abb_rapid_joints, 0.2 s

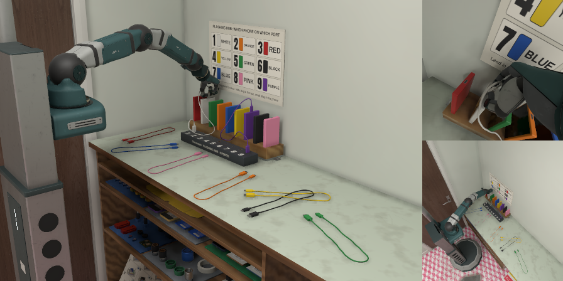R joints -19 73 46 18 26, 815 284 168, 6 30 -95, 100 -3 6, 2, tips 18 34 106, 19 57 107, 7 45 63. Torso joints 742. Base. Camera -550 -1573 732, 56 76 -32, 80 -60 -1
MoveAbsJ [-18.6,72.8,45.6,18.3,25.8], vmax, fine, tool0;
g_MoveTo 2.0;
Set_thumb [17.7,34.0,105.9];
Set_index [19.3,57.1,107.4];
Set_middle [6.8,44.9,63.1];
Set_torso [741.5];
Set_base [0.0,0.0,0.0];

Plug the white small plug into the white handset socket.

MoveAbsJ [-18.6,74.1,44.4,18.6,25.7], vmax, fine, tool0;
g_MoveTo 0.0;
Set_thumb [18.5,49.8,98.1];
Set_index [21.7,41.1,97.6];
Set_middle [6.8,44.9,63.9];
